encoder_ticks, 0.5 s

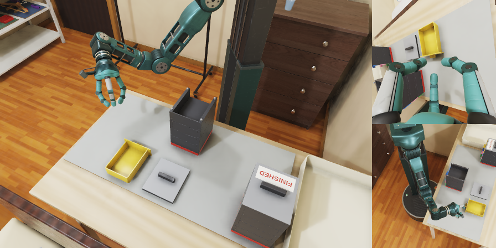R joints -7 32 95 81 -99 126, 487 247 202, -9 60 -79, 12 -78 -61, 37, tips 0 -27 153, 23 14 153, -23 13 153. Torso joints 690. Base. Camera 331 997 900, -11 -65 -76, -99 16 1
1969,2409,3133,2968,922,3480,37,0,-27,153,23,14,153,-23,13,153,690,0,0,2048

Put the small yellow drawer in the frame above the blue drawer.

1770,2481,2836,2854,877,3387,37,0,-27,153,24,13,153,-24,13,153,691,0,0,2048
